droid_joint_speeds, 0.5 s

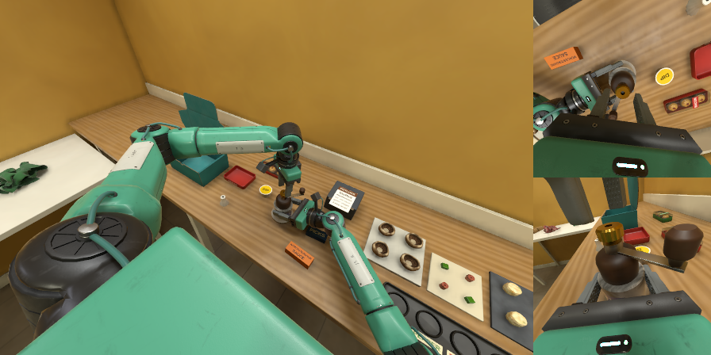R joints 33 -7 -52 64 -90 44 -74, 544 290 58, -2 97 -25, 100 2 0, 73. L joints 68 55 -74 110 -103 92 -158, 542 285 166, 1 0 -100, 53 85 1, 44. Torso joints 775. Base. Head 37 44. Camera 122 52 689, 57 42 -70, 60 -80 0

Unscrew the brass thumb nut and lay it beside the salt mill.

[0.00, 0.00, 0.00, 0.00, 0.00, 0.00, 0.00, 0.41, -0.06, -0.01, -0.03, -0.03, -0.06, -0.07, -0.02, 0.60, 0.000, 0.000, 0.000, 0.000, 0.00, 0.00]
